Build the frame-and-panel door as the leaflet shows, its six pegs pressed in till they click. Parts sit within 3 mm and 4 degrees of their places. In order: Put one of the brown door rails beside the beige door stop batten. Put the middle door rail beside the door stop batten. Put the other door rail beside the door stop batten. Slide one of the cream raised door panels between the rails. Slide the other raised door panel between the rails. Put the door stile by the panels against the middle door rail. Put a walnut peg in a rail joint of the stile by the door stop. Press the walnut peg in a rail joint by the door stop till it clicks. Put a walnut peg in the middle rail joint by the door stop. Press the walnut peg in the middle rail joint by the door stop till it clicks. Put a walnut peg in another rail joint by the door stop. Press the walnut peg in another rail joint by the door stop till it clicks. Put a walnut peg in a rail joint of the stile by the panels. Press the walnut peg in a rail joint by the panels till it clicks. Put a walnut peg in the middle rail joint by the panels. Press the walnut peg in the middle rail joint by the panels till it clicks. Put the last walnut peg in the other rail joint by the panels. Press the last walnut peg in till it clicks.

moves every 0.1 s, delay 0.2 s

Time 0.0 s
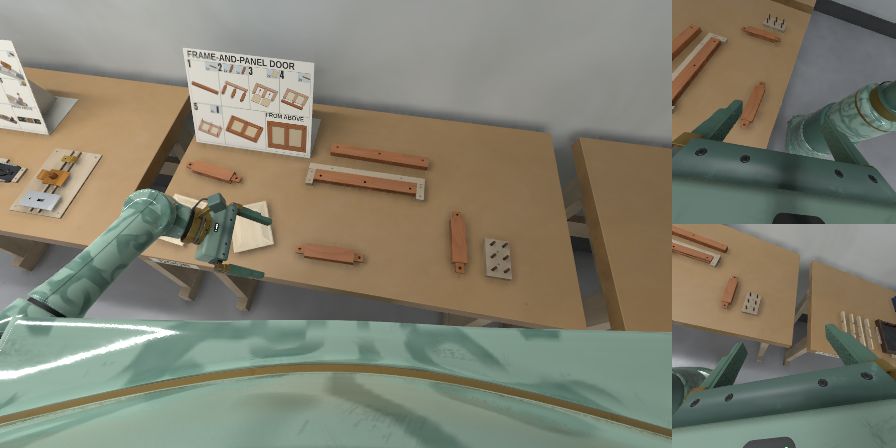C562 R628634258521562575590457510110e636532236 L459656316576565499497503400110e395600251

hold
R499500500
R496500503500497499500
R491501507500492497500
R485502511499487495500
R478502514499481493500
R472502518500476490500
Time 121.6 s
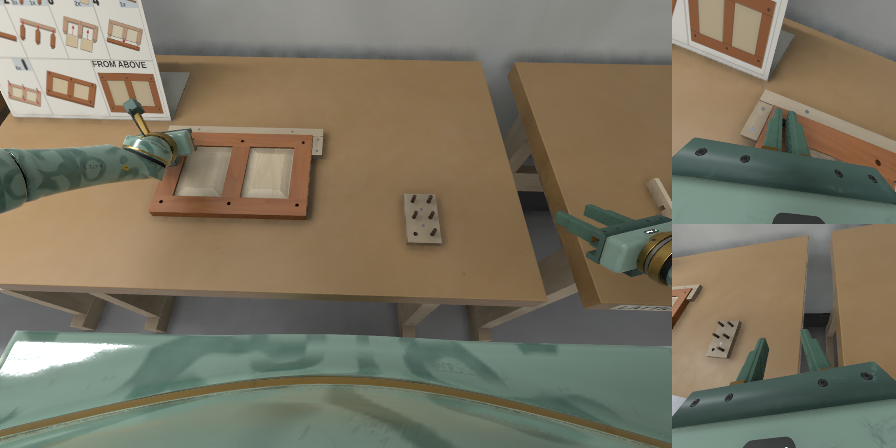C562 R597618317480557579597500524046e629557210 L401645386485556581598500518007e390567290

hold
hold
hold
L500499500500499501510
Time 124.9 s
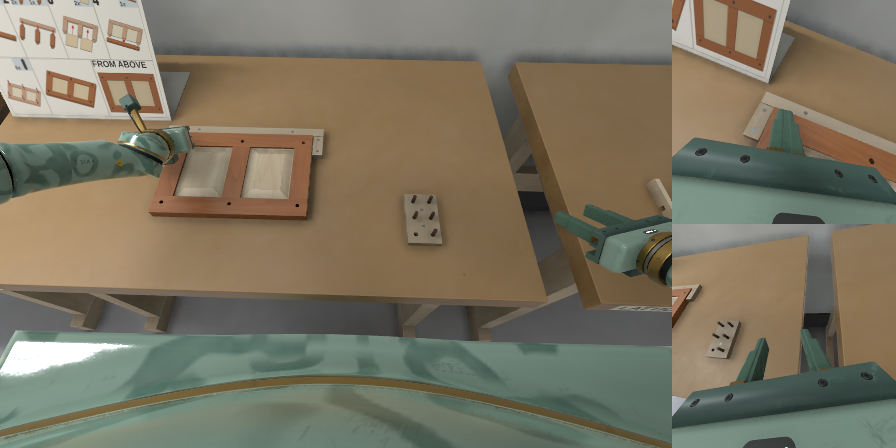C562 R597618317480558579597500524046e629557210 L401641385485557581598500518000e389564289

hold
L502490499
L506481497500501500500
L515480494500503500500
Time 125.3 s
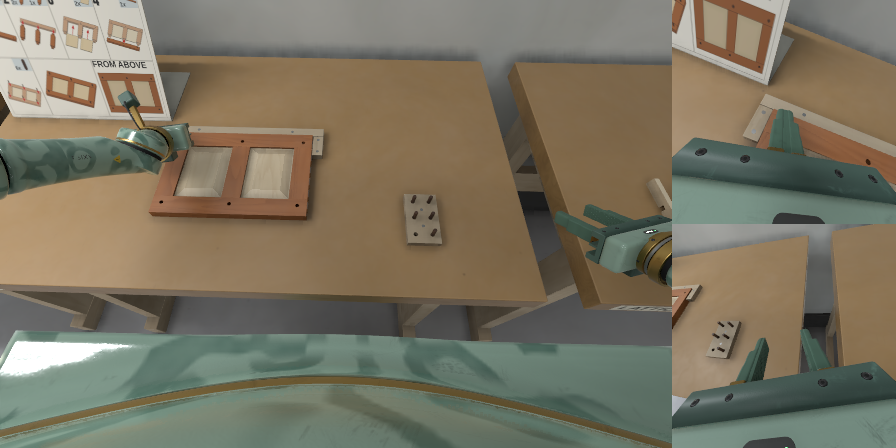C562 R597618317480558579597500524046e629557210 L401641386485557581598500518000e388563290

L524486490500505500524
L537493485500507500500
L549498480500509500500
L554501477500510500500
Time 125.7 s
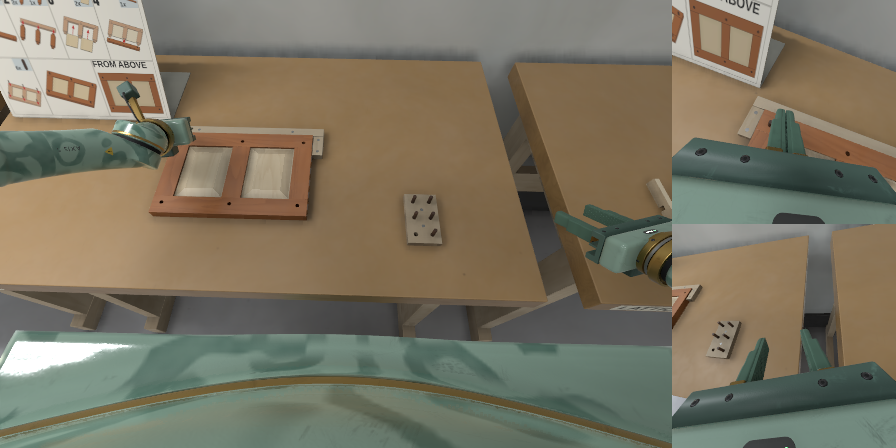C562 R597618317480557579597500524046e629557210 L409634383489557581599500513024e385559288

L555501477500510500500e507504505
L556501477500510499500e510505507
L555501478500510500500e512507508
L555501478500510500500e514509508
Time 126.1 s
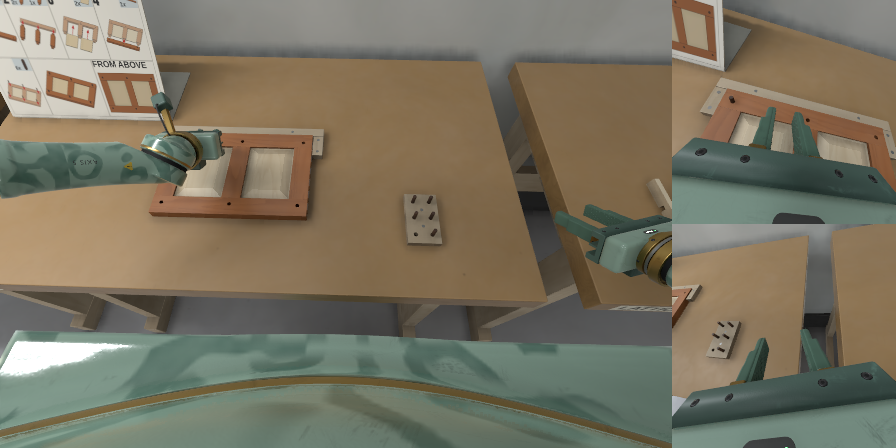C562 R597618317480557579597500524046e629557210 L431634374500557582600501500024e387561290

L555501477500510500500e516510508
L555501477500510499500e518510508
L556502477500510499500e521511509
L555501477500510500500e523511510
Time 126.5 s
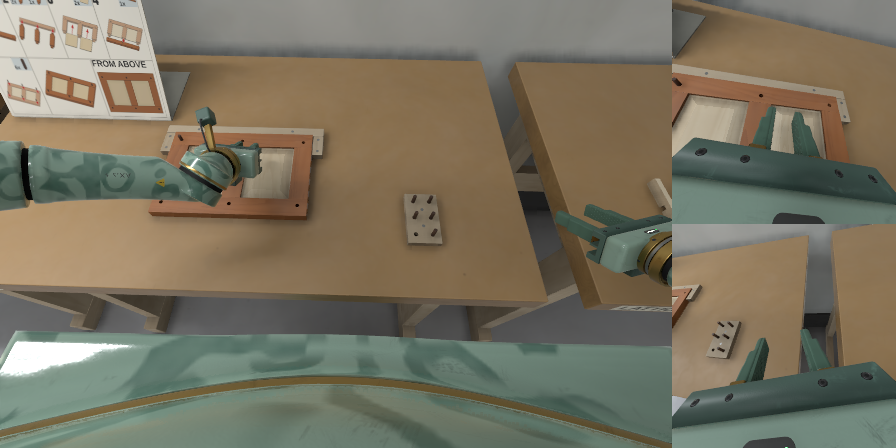C562 R597618317480558579597500524046e629557210 L454634364512557581599500485024e394565293

L554501477500510500500e525511510
L554501477500510500500
L555502477500510500500
L555501477500510500500
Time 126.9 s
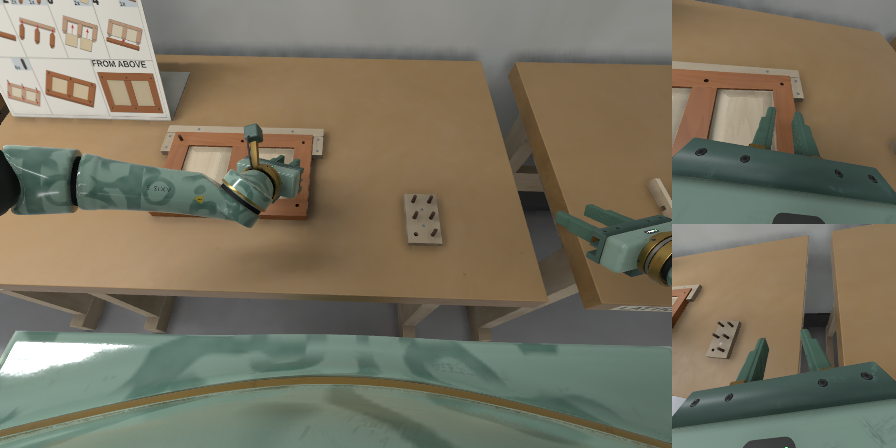C562 R597618317480558579597500524046e629557210 L477635355523557579596500472024e404569297

L554501477500510500500
L555501477500510500500
L554501477500510500500e537506506
L555501476500510499500
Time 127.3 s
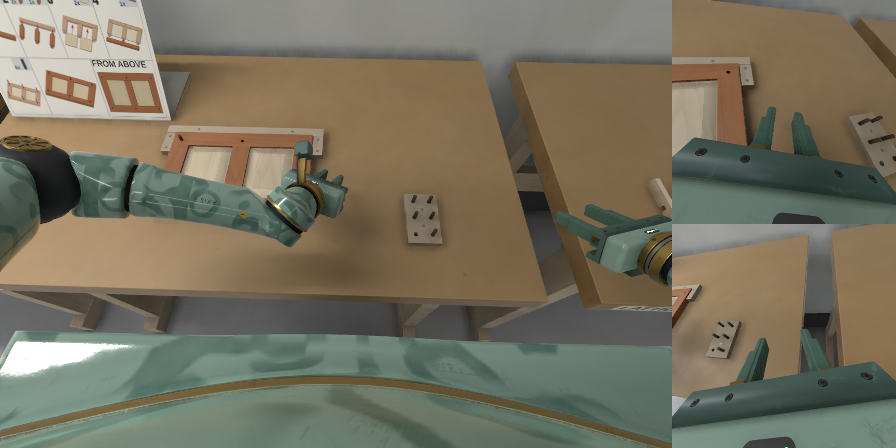C562 R597618317480558579597500524046e629557210 L500636346534557575591501458024e418574300

L554501477500510500500
L555501476499511500500
L552500477499510500500
L539500483500507500500
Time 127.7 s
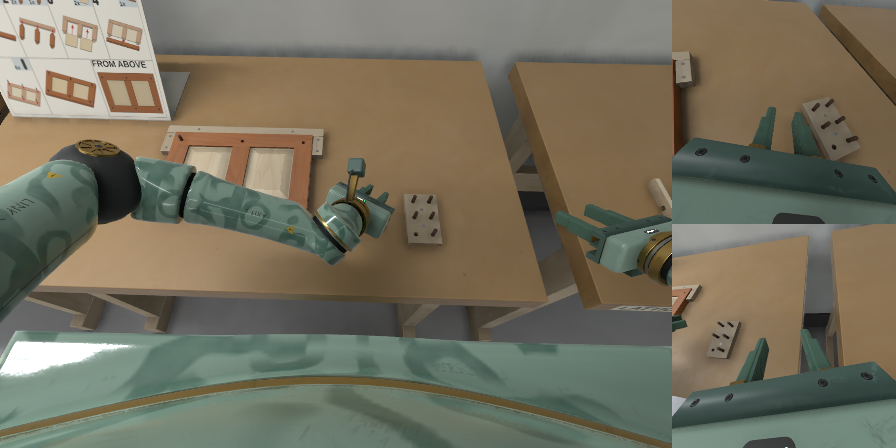C562 R597618317480558579597500524046e629557210 L523636336544557569584501446024e434577301

L523500490500504500500
L510500495500503499500
L504500498
hold
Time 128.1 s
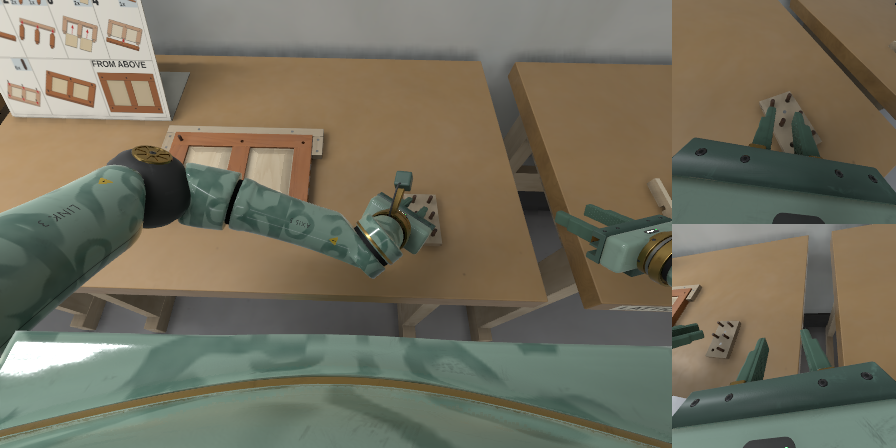C562 R597618317480557579597500524046e629557210 L537637330550558564579501438024e443577300

hold
hold
L502508504
L505517509
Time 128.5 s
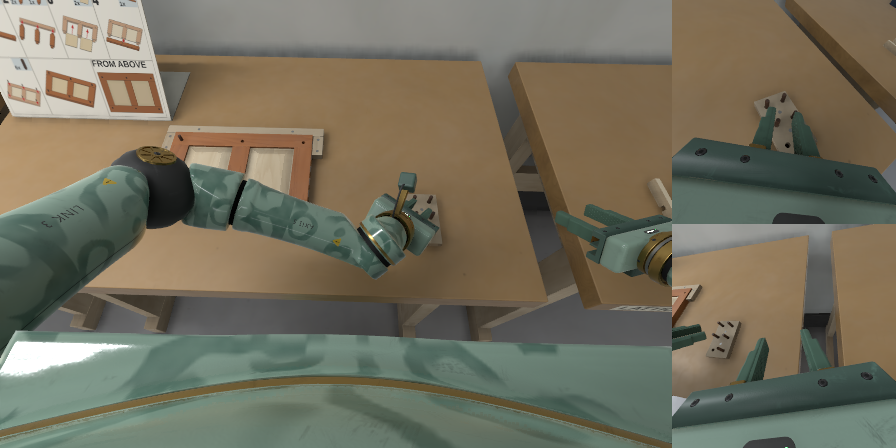C562 R597618317480557579597500524046e629557210 L538637330551557564578500437024e443578300

L505521508
L503518505
L501510502
hold
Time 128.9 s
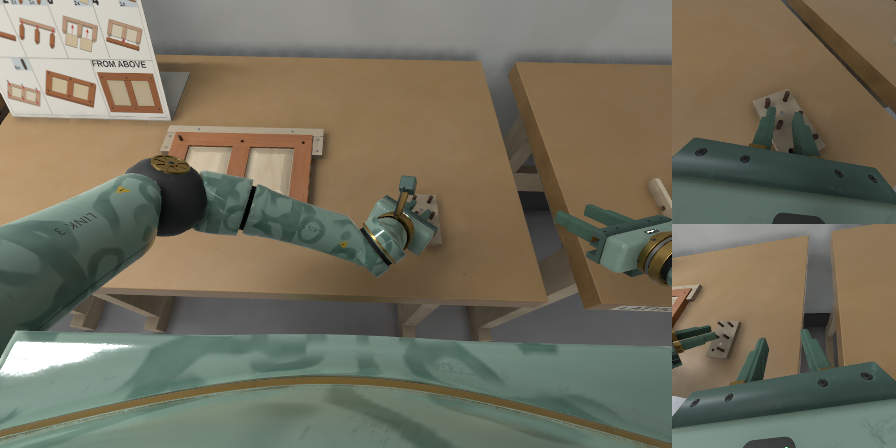C562 R597618317480558579597500524046e629557210 L540644333551557564578500437024e447580298

hold
L500500499500500500476
hold
hold
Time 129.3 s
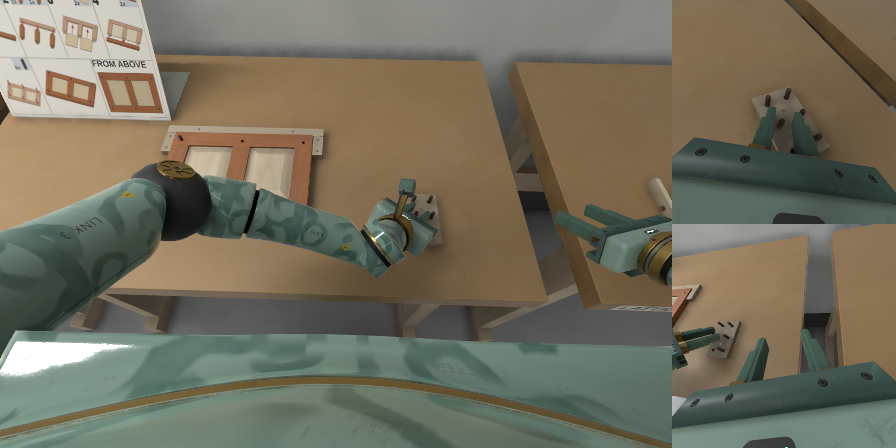C562 R597618317480558579597500524046e629557210 L540645333551557564578500437010e448580298

L500499499
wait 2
L500490499
L500481499
L499475500e495485510
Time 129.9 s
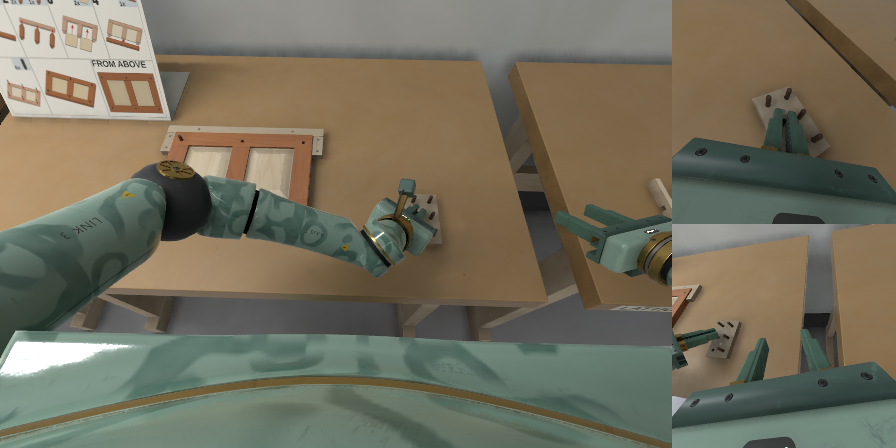C562 R597618317480558579597500524046e629557210 L540645333551557564578500437007e447580298

L495476503500499500500
L483481507500497500500
L470489512500494500500
L458495517500492500500
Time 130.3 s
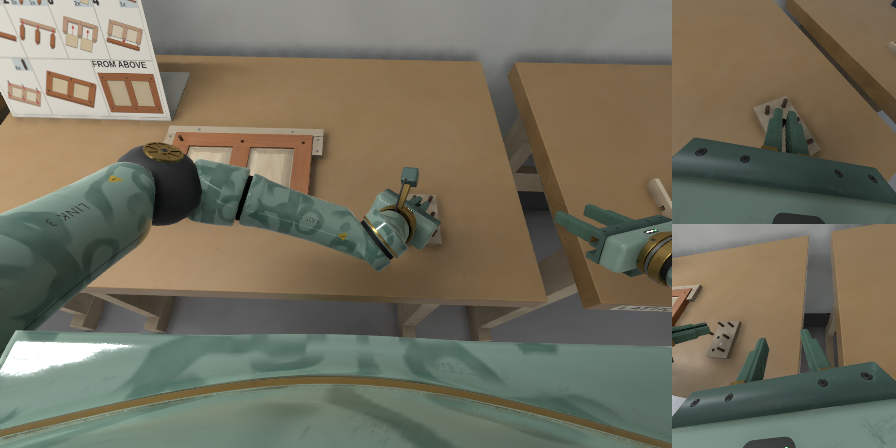C562 R597618317480557579597500524046e629557210 L538636334551557564579500438007e443575302

L452499520500491500500
L449501521500490500500
L449501521500490500500
L449501520500490500500
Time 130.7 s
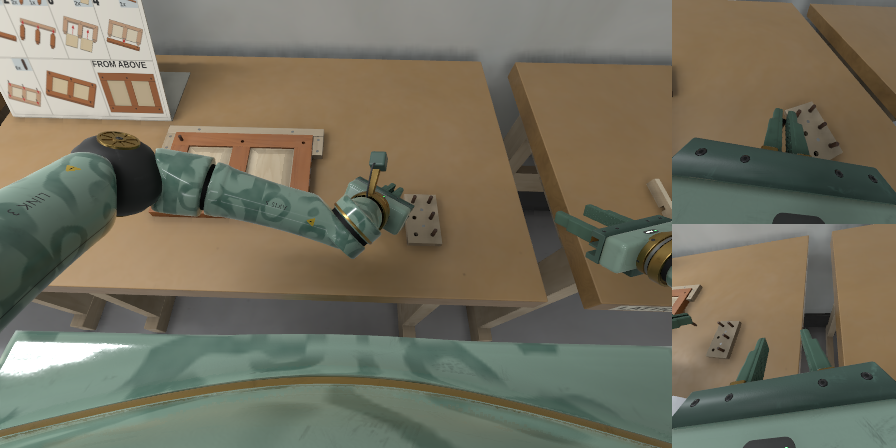C562 R597618317480557579597500524046e629557210 L521634341543558569585500447007e429574302

L449501520501491501500
L449502520501490501500e470492496
L449502520500490500500
L449502521500490500500
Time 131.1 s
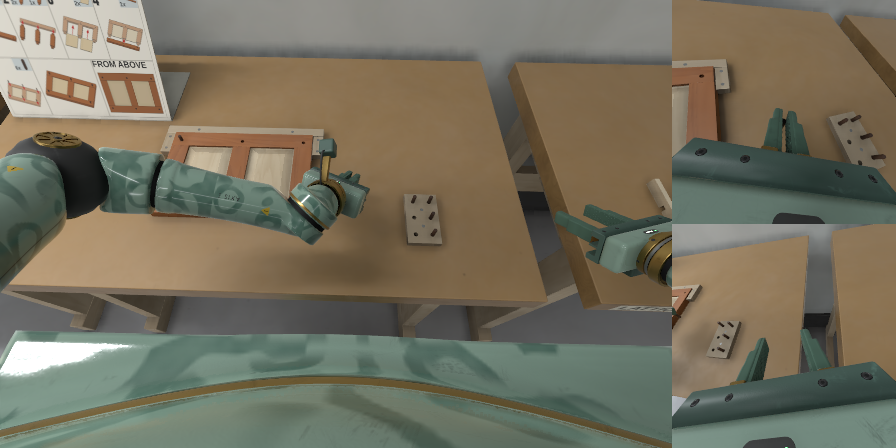C562 R597618317480557579597500524046e629557210 L500634349533557575591500459007e415572300

L449501521500491500500
L449501520500491500500
L449501520500490500500
L450501520500490500500
